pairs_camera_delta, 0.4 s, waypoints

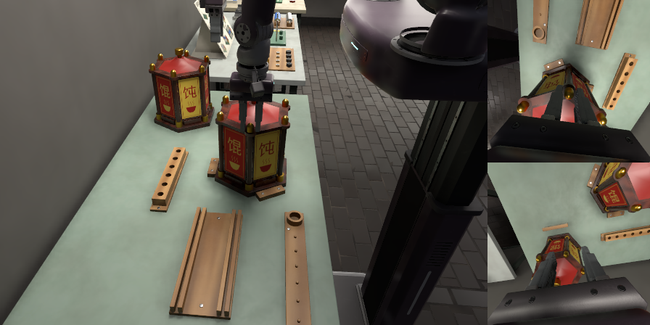R -81 -385 1063, -2 80 60, -9 59 -80, 49. L 17 -92 848, -2 80 59, -100 -7 6, 25. Base. Camera 646, 1 -81 -59

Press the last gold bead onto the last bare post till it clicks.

R: position x=+0 y=+0 z=+0 | L: position x=+1 y=-15 z=-12 rotation rx=-0.1 ry=-0.4 rz=-0.4 grip=+4 | base forward=+0 left=+0 turn_left=+0.0
